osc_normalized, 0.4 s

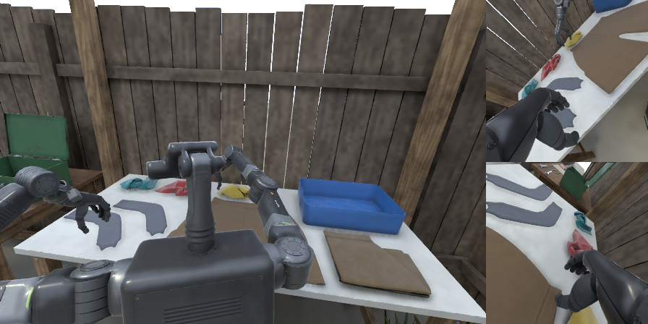R 731 -80 106, 0 0 -100, 50 87 0, 54, tips 16 17 124, 21 84 126, 4 87 125, -12 88 122, -28 90 109. L 368 335 179, 0 0 -100, -84 55 0, 54, tips 16 -17 124, 21 -85 126, 4 -87 125, -12 -88 122, -27 -90 109. Base. Camera -328 8 641, 91 -21 -35, -21 -98 4

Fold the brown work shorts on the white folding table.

[0.002, 0.000, -0.073, 0.000, 0.000, 0.000, -0.38, -0.003, -0.059, 0.003, 0.000, 0.019, -0.001, 0.000, 0.000, 0.000, 0.000, 0.000, 0.000, 0.000, 0.000, 0.000, 0.040, -0.212, -0.121, -0.007, 0.001, -0.387, -0.39, -0.002, 0.069, 0.003, 0.000, -0.013, 0.000, 0.000, 0.000, 0.000, 0.000, 0.000, 0.000, 0.000, 0.000, 0.000, 0.000, 0.000, 0.000]
